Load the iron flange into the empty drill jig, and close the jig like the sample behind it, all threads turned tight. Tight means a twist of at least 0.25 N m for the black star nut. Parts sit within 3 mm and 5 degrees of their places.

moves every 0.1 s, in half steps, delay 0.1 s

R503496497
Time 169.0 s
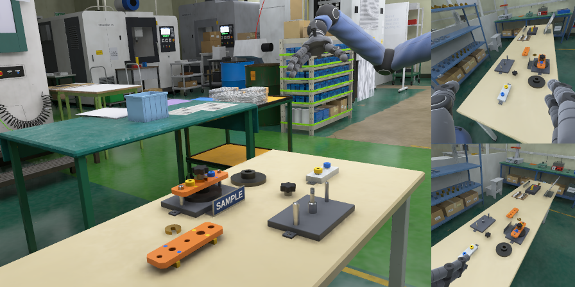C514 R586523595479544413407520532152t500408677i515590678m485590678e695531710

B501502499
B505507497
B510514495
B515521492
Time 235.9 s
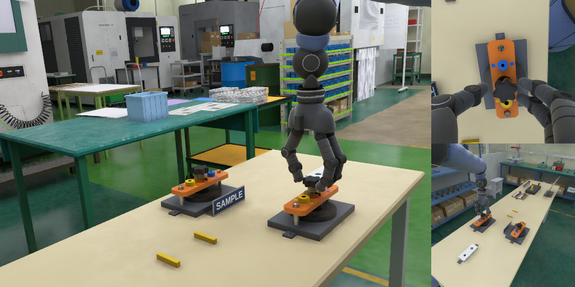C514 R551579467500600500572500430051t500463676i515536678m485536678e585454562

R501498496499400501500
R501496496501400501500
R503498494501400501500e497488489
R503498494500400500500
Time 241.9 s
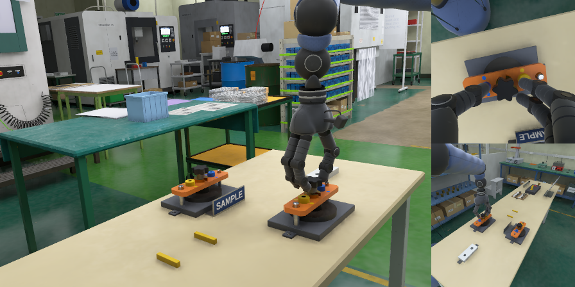C514 R552579467500600500421500439049t500464677i515537678m485535678e585460564

R499496499501400501500
R500498500500398500500e503488500
R499498499500398500500
R500498497500400500500e501484496
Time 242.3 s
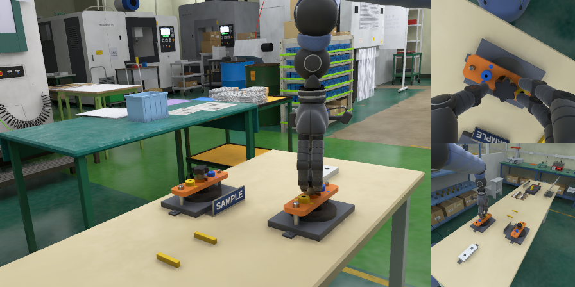C514 R551579467500600500480500402050t500463677i515536678m485535678e585457563

R500498497500400500500
R500496497500400500500e501484496
R500496497500400500500
R500496497500400500500e500484494
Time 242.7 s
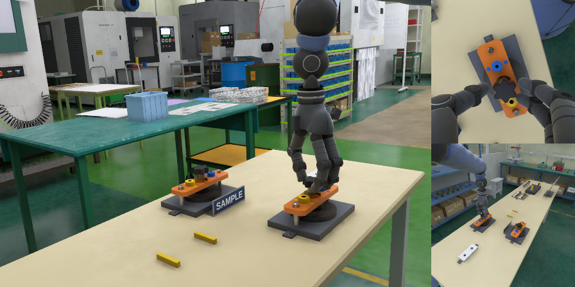C514 R551579467500600500550500413050t500463677i515536678m485535678e585453561

R500498497499400501500
R501498496499400501500e501484493
R501498496500400500500
R501496496501400501500
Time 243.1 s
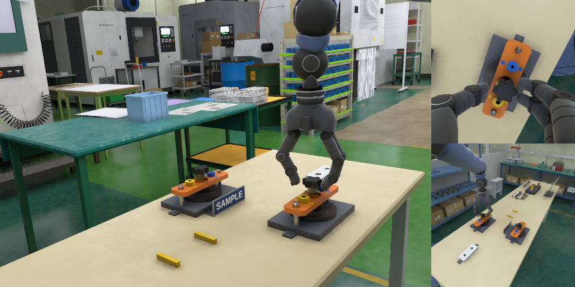C514 R551579467500600500595500469050t500463677i515536678m485535678e585449560

R501496496499400501500e503484494
R501496496500398500500
R504498496500400500500
R503498494500400500500e500482489
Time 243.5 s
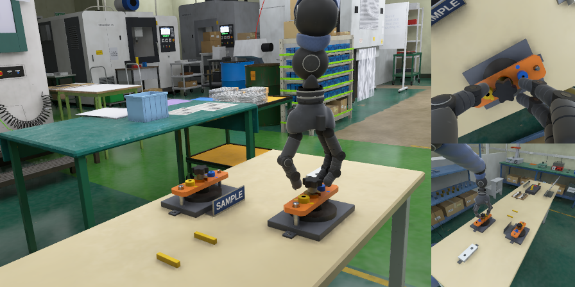C514 R551579466500600500592500540050t500463677i515536678m485535678e585445557

R503496497499400501500
R503496497499400501500
R506496497500400500500e501486493
R506498497500400500500e501478487
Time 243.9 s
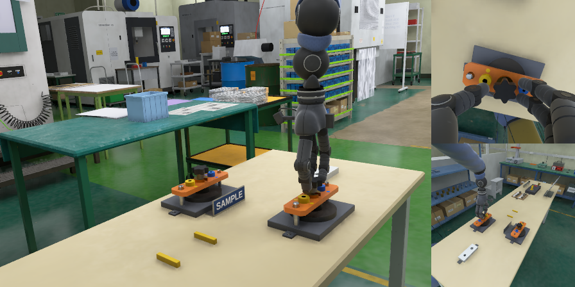C514 R551579466500600500541500591050t500463677i515536678m485535678e586441555

R506498497500400500500
R504498499500400500500
R504496499500400500500e503482491
R503496500499400501500
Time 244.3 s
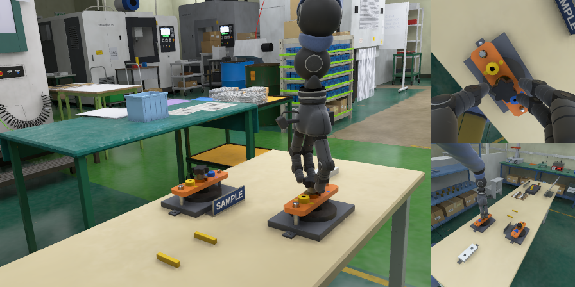C514 R551579466500600500470500595050t500463677i515536678m485535678e586437552

R503498500499400501500e504480490
R503498500500408500500t500504500i500496500m500496500
R503496497501442501500t500505500i500490500
Rt500505500i500495500m500495500
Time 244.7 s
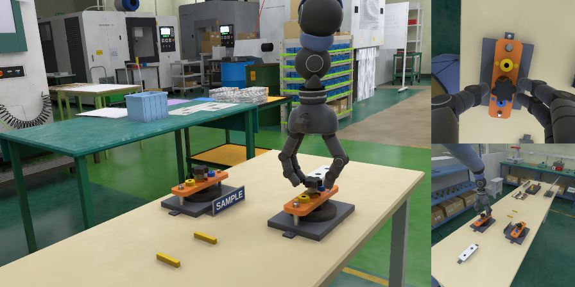C514 R552579466500600500415500553049t500464677i515535678m485535678e586431549

R504498499500500500500t500505500i500496500m500496500
R504498499500512500500t500505500i500497500m500496500
R503498497500546500500m500496500
R500498497500580500500t500509497i500494498m500494498e497522514
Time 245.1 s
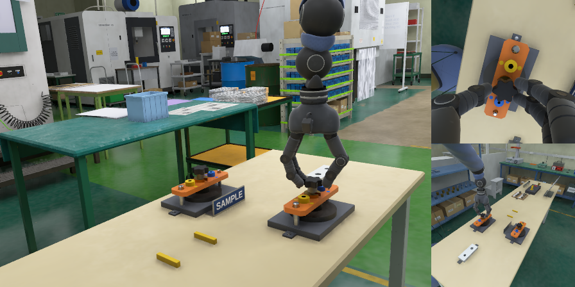C514 R552579466500600500412500547037t500470677i515529678m485530678e587431549

R499498496500598500500t500517494i500487496m500487496
R499498496500600500500t500523490i500482494m500483494
R499496496500600500500t500521492i500484495m500484495e496524513
R497496497500600500500t500521492i500484495m500483495
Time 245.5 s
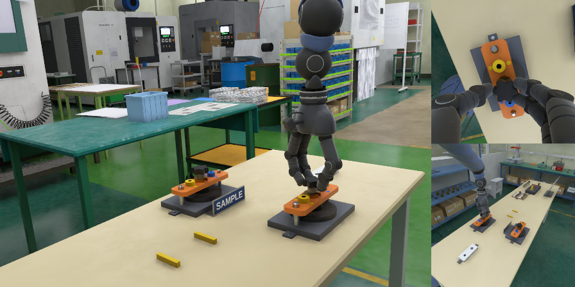C514 R552579466500600500450500586033t500472676i515527677m485528677e586436552

R497496497500600500500
R499496499500600500500e500524514
R497496500500600500500
R497496500500602500500
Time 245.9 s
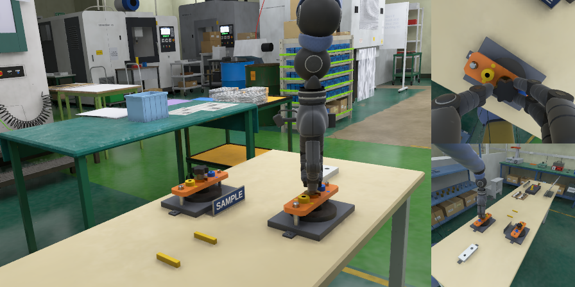C514 R551579466500600500529500596033t500472676i515527677m485528677e585440554

R499496501500602500500e500524517
R499496501500600500500t500520493i500484496
R499496501500600500500m500484496e500520511
R499496501500600500500
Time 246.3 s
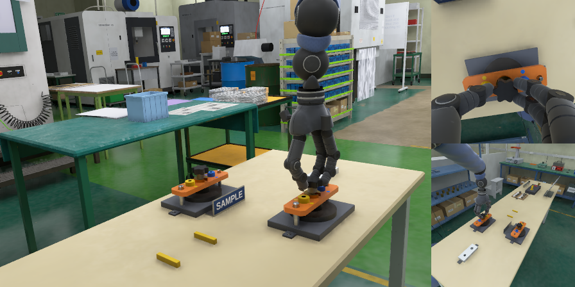C514 R550579466500600500585500552033t500473676i515527677m485528677e585445557

R500496503501600501500i500485495
R500496503501600501500t500518493m500484495e502522516
R501496501500602500500t500517494m500485495
R501496501500600500500i500486496m500485496e502520513
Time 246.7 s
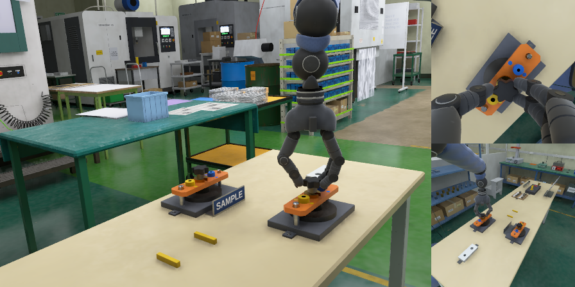C514 R550579467500600500598500482033t500473676i515527678m485529678e585449559

R503496503500600500500
R503496503501600501500e502518510
R504496501501600501500
R503496500501600501500e500518508
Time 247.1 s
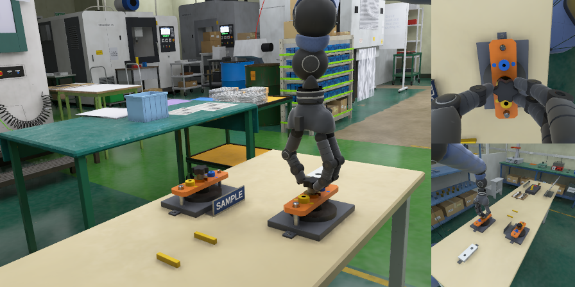C514 R551579467500600500561500421033t500473676i515527678m485529678e585453561

R503496500500600500500t500516495
R504496499500600500500e502520510
R504496499501602499500
R504496499501600499500t500515495i500487496m500486496e500516506
